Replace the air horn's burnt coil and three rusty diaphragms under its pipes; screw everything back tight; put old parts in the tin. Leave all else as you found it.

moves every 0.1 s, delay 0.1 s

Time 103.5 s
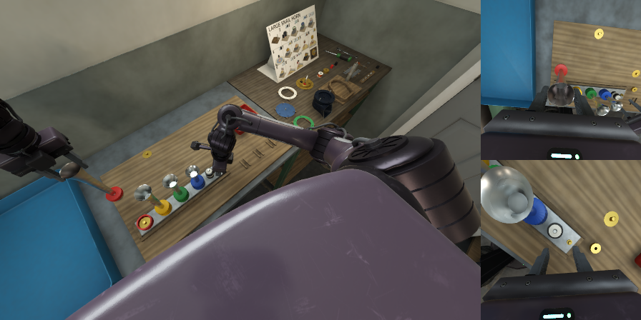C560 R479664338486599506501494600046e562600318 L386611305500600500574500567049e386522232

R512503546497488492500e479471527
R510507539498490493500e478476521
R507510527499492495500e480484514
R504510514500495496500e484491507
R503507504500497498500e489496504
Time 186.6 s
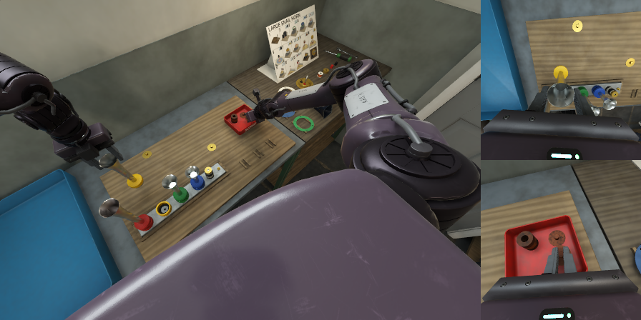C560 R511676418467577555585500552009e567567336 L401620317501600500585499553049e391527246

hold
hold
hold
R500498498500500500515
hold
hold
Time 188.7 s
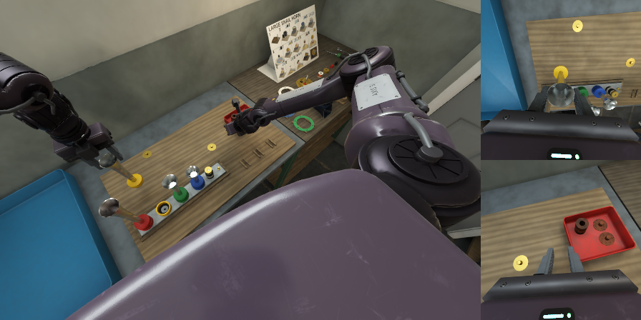C560 R489665391466577555585500552027e569561337 L401620317501600500585499553049e391527246

R467496460
R469500467e474507505
R474505475
R483509486
R491509496
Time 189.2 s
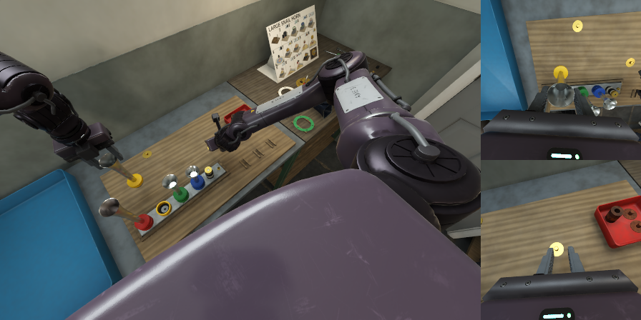C560 R471664371466577555585500552027e558565339 L401620317501600500585499553049e391527246

R496505500
R500503500
hold
hold
hold
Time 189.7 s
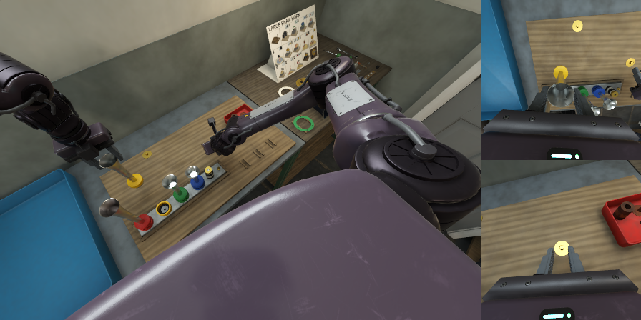C560 R468668369466577554585500552027e554567339 L401620317501600500585499553049e391527246

R497506505
R494514511501500500500
R494517511
R496516508
R498515504
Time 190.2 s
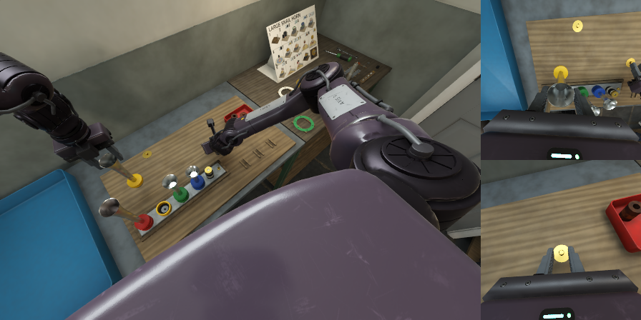C560 R465674373467577555585500552027e550570339 L401620317501600500585499553049e391527246

R499512502
R499507500
hold
hold
R501499499500500500473
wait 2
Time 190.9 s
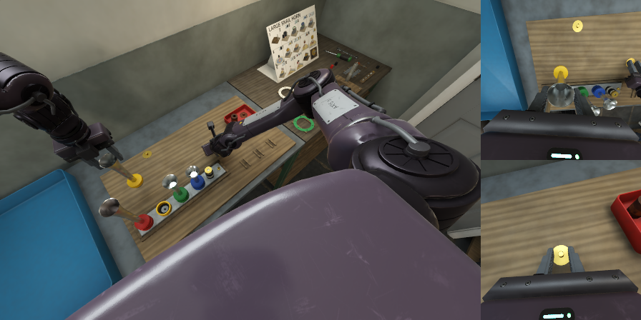C560 R465679375466577555585500552027e547573338 L401620317501600500585499553049e391527246

hold
hold
hold
hold
hold
R501488498
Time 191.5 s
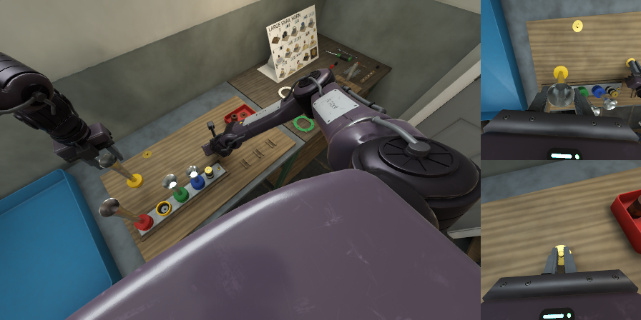C560 R465679375466577555585500552010e547573338 L401620317501600500585499553049e391527246

R502477494500499500500
R507471481500498500500
R513470467500498500500
R517473458501498500500e522486501
R518477453501497500500e519489499
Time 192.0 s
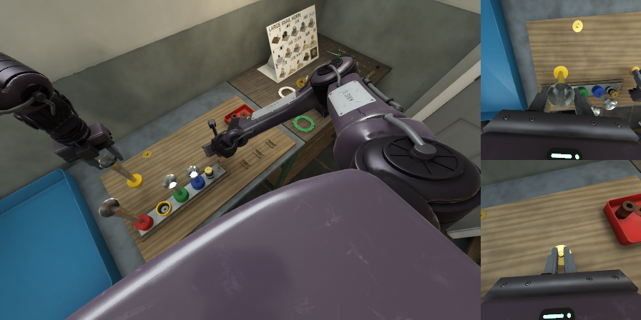C560 R468668366465577554584500554010e556567339 L401620317501600500585499553049e392527246

R516480450500497500500e517494497
R513483450500497500500e512496498
R508487448500497500500e502500499
R500490446500497500500
R491495446
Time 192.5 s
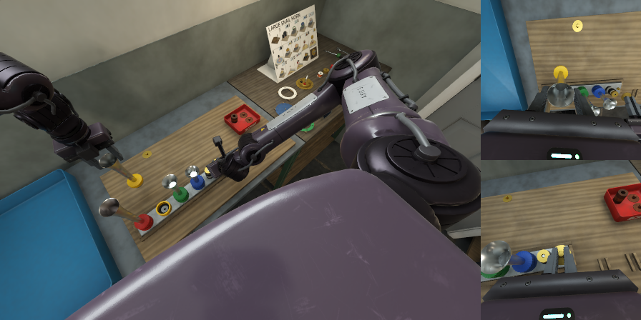C560 R475657337462576552581500559010e564563338 L401620318501600500585499553049e391528246

R483499448500498500500
R475502452500497500500
R469504455500497500500
R464505459500497500500
R461504462500497500500
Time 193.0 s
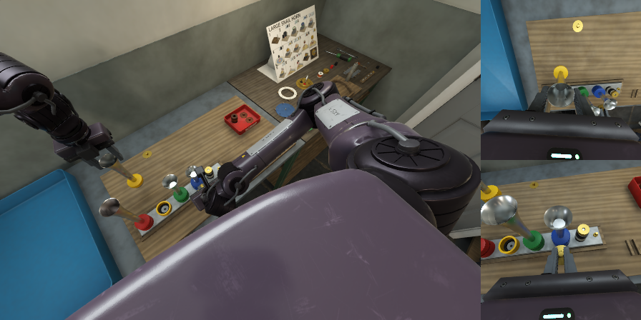C560 R463657310460576550578500563010e551579335 L401620318501600500585499553049e392528247

R458504465500497500500
R457504467500497500500
R460504471
R466503476500499501500
R476501484
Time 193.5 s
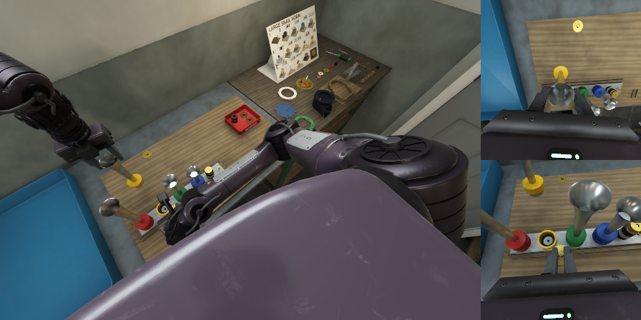C560 R442660294458577549575499566010e531597322 L401620318501600500585499553049e392528247

R486500490
R494500495
R498500498
hold
hold
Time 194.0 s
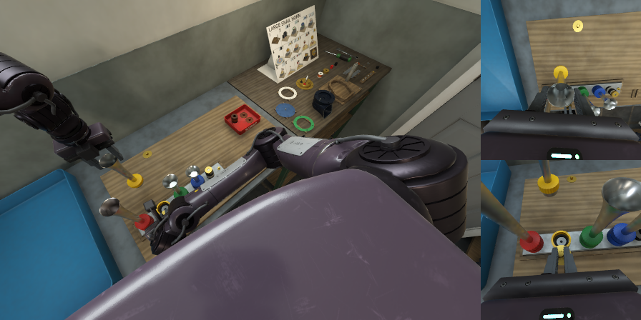C560 R433661289457576548575500566010e524599317 L401620318501600500585499553049e392528247

hold
hold
hold
R503499500
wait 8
R495504506503500503500
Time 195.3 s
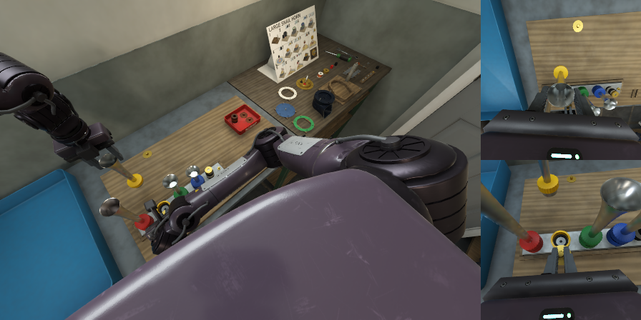C560 R434661289457576548575500566010e524599317 L401620318501600500585499553049e392528247

R488509513506500506500
R485511516508500507500
R486511516508500507500
R490510512
R495509507502500502500
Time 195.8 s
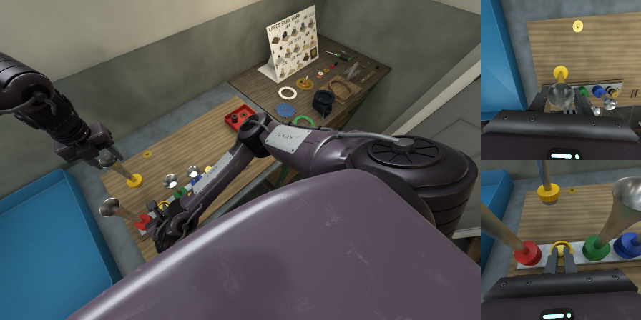C560 R428666296450566556575500566010e512589320 L401620318501600500585499553049e392528247

R500507502
R502504500
R503503499
R502503498499500499500
R501504499498500498500
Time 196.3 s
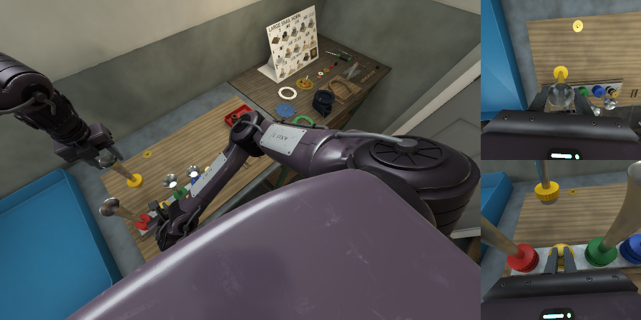C560 R426670298449564558575500566010e509588319 L401620318501600501585499553049e392527247

R501505500496500497500
R501506500492500494500
R501505501490500491500
R501503501493500494500
hold
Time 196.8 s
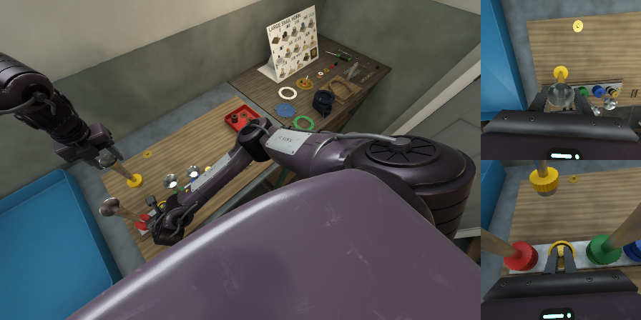C560 R426672298456575550575500566010e515594318 L401620318501600500585499553049e392528247

hold
R501501500500500499510
R501501500500500499506
hold
hold
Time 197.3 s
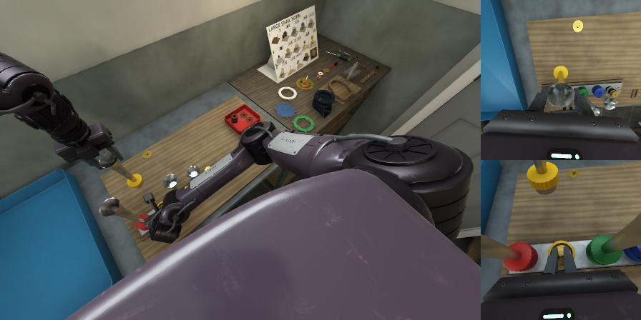C560 R426673298458577548575500566010e516595318 L401620318501600500585499553049e392528247

hold
hold
R502497499 L504499498500500501500
R505489496 L515502495498502503500
R508481492 L527506492497505505500
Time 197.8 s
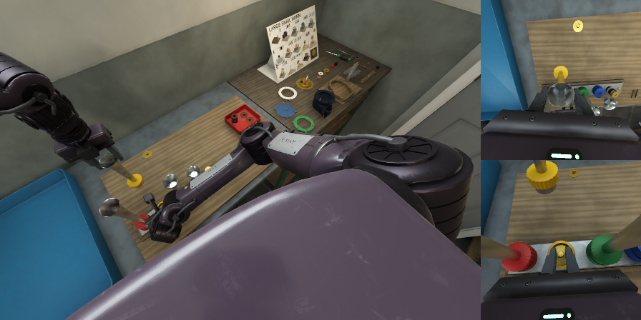C560 R426673298458577548575499566016e516595318 L402620317500600500584500554049e392527247

R513479488 L537509489496507507500
R518483485 L540510487496507508500
R526486490499500499500 L536509487496506507500e520494520
R533487498497500498500 L529508487496505505500e519492517
R539491513496500497500 L520505489497504504500e513498512
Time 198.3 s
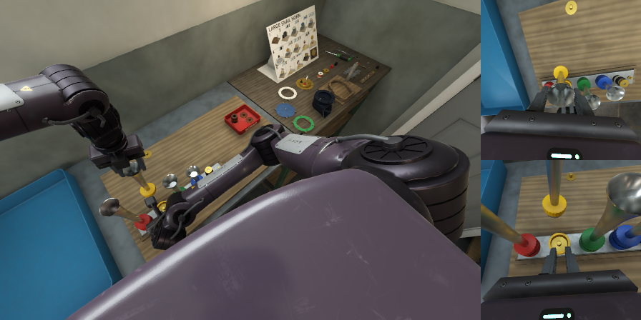C560 R434664292458578547575500566016e524598318 L419625312487599494589514543049e399526255

R541495525495500496500 L513504491e507501507
R540498531495500495500 L509502492
R539500533495500495500 L507501493
R538500534495500496500e547494501 L505501494
R536499535496500496500e541491501 L503500495
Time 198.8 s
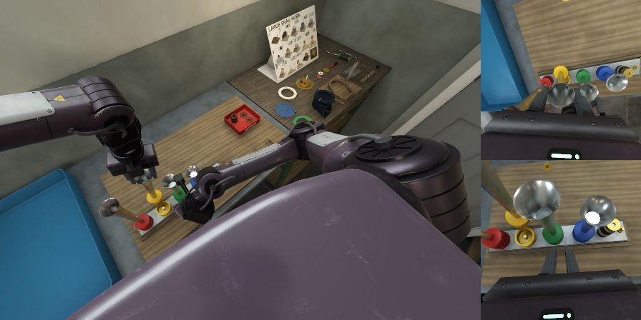C560 R455661305464585540575500567016e550598322 L426628307484598492590518540049e401526258

R533498538496500495500e532488502 L502499496500500501500
R528497541495500495500
R522495544495501495500 L500500498
R516492546496501496500
R512490547497500497500
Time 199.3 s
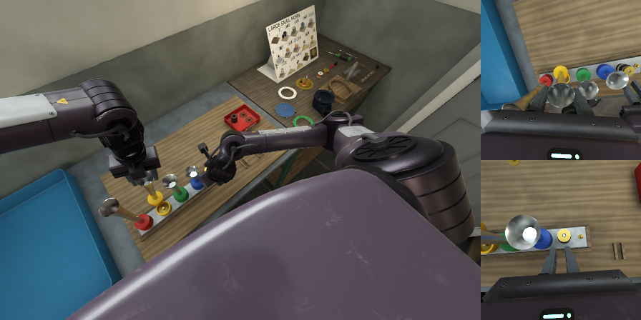C560 R472659328472591532575500566016e567591324 L427628306483598492590519540049e401526258

R510488545498500498500
R508488537499500498500
R506490528
R503494515500500500500
hold
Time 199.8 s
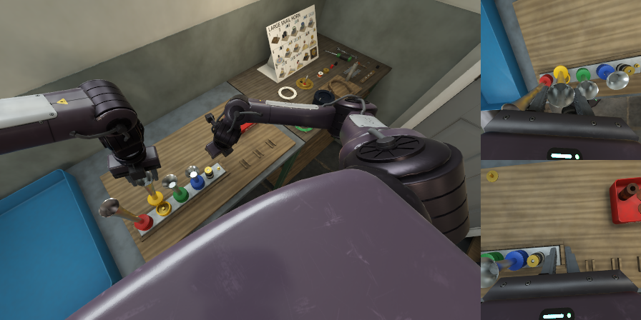C560 R477654351475593528575500567016e570584328 L427628306483598492590519540049e401526257

R500499499
hold
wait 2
R499499497 L499499498
R498499497 L498499498
hold
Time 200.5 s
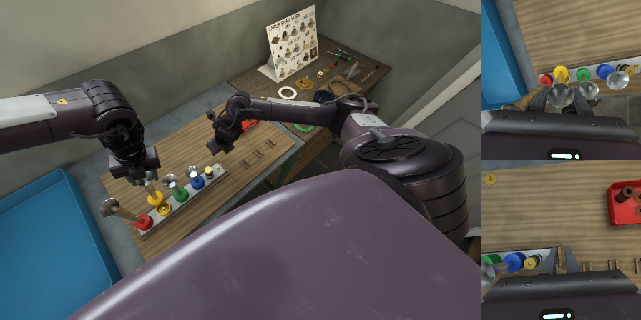C560 R478654352475593528575500566016e570583328 L427628306483598492590519540049e401526257

hold
hold
L505500493
L509501487
L511502484
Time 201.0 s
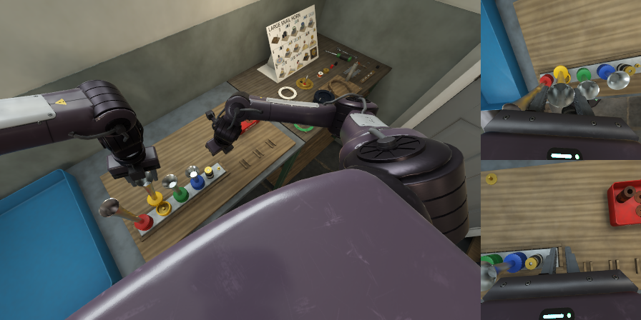C560 R477654352475593528575500566016e570583328 L427628306483598492590519540049e401526257

R500499498 L510502484
L507503489
L504504494
L502502496500501500500
hold
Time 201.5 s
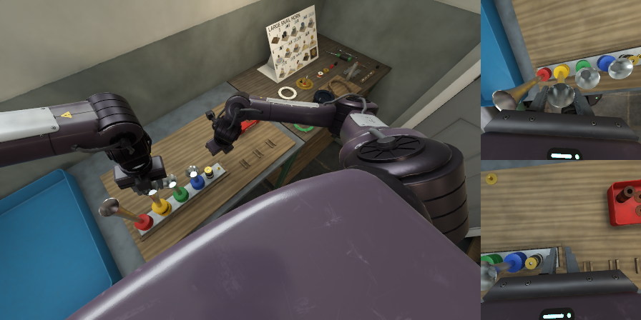C560 R477654352475593528575500566016e570584328 L432630299483598492590519540049e400527257

hold
hold
L499500499
L500501500500499501500
L501501500
L503500500
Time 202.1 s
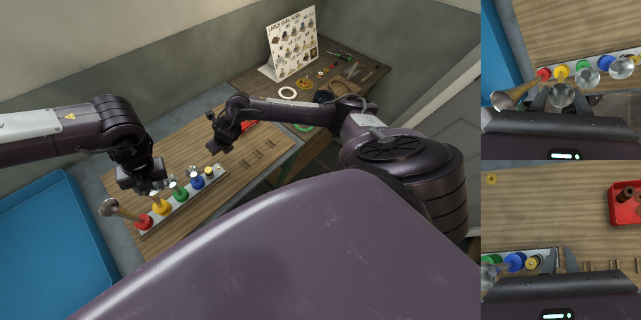C560 R477654352475593528575500566016e570584328 L432631299482598492590519540049e400527257

L504500500
L503500499
L502500499
L501500499
L501501499
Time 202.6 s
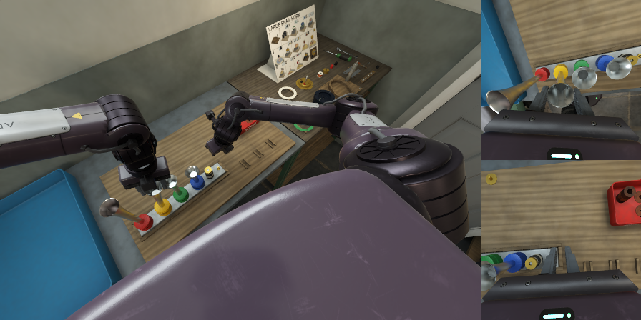C560 R477654352475593528575500566016e570584328 L434631300482598492590520540049e401528259

L500502498
L498501498501499498500
L496500497502498496500
L494499496503497495500
L493499496503496495500
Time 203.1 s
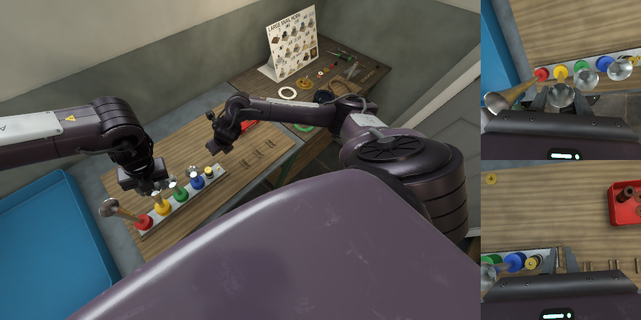C560 R477654352475593528575500566016e570584328 L432632299485599493589516542049e399529257

L492499495503495494500
L491499495503494494500e485501482
L491499494503494494500e486500481
L490499494503494495500
L493500494502496497500
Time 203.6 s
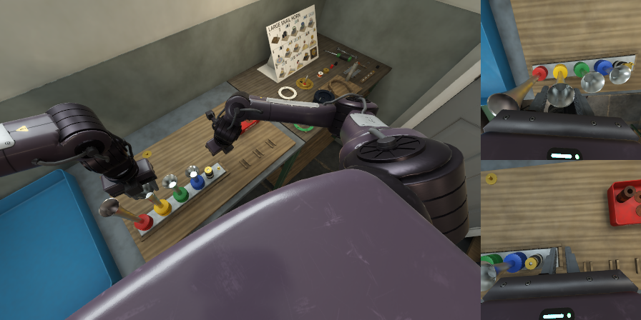C560 R477654352475593528575500566016e570583328 L428632298497600498586503552049e391529247

L495500496501498499500
L497500497
hold
hold
hold
